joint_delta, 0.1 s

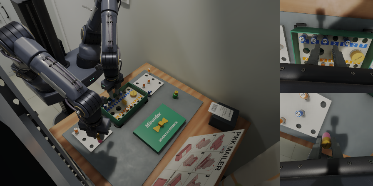R joints -13 43 -15 74 -11 65 68, 569 -205 124, 0 0 -100, 88 48 0, 20. L joints -26 39 5 99 -25 54 47, 431 18 98, 0 0 -100, 0 100 0, 29. Torso joints 474. Base. Camera 902 -371 784, -41 53 -75, 77 64 3

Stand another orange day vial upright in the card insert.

R477486521541482485451497 L537477493514497496458500 B500500500
